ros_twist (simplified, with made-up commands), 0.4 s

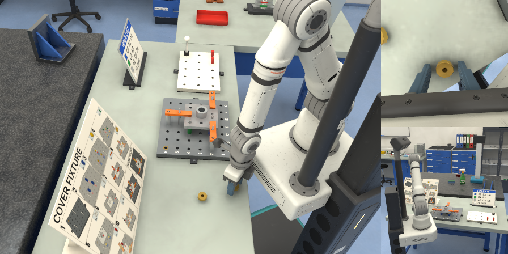R 54 300 865, 0 0 -100, 50 -87 0, 47. Base. Camera -497 773 1816, 63 -34 -70, -44 -90 4

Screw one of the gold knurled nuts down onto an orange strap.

twist: {linear: {x: 0.000, y: 0.000, z: 0.000}, angular: {x: 0.00, y: 0.00, z: 0.00}}
gripper: {position: 0.019}
cmd_vel: {linear: {x: 0.000, y: 0.000}, angular: {z: 0.000}}
